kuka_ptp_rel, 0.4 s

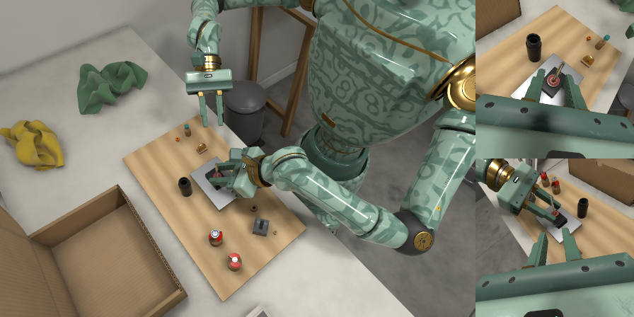R joints 73 53 -59 119 -115 57 -18, 520 -92 137, 38 73 -57, 89 -46 0, 26. L joints 62 28 -53 106 -146 73 -15, 570 9 72, 44 -64 -63, -82 -57 0, 34. Torso joints 259. Base. Camera 729 306 697, -31 -42 -85, -83 56 2

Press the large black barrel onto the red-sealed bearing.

R: PTP_REL {A1 3.08, A2 -9.42, A3 -2.88, A4 -14.89, A5 2.27, A6 1.38, A7 -9.03}
R: GRIP(42.3)
L: PTP_REL {A1 -2.50, A2 7.50, A3 4.90, A4 10.35, A5 1.93, A6 2.96, A7 1.37}
